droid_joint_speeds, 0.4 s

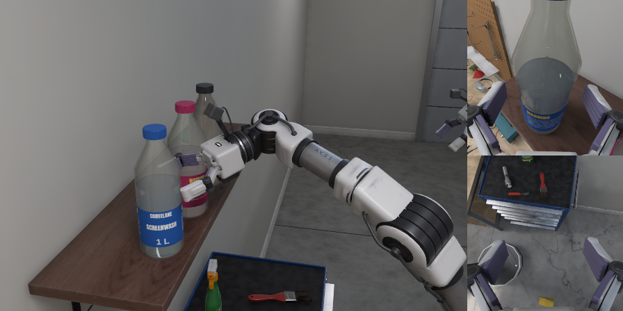R joints 167 10 77 25 -69 114, 584 -220 1557, 37 52 -77, 83 -56 3, 96. L joints 165 27 57 -96 -78 -109, 486 719 1698, 5 96 -29, 100 -5 0, 96. Torso joints 835. Camera -228 1028 2068, 79 -49 -38, -53 -85 0

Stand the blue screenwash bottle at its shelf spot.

[0.00, -0.01, 0.00, 0.00, 0.00, 0.00, 0.00, 0.07, -0.21, -0.26, 0.69, -0.44, -0.27, 0.00, 0.000]
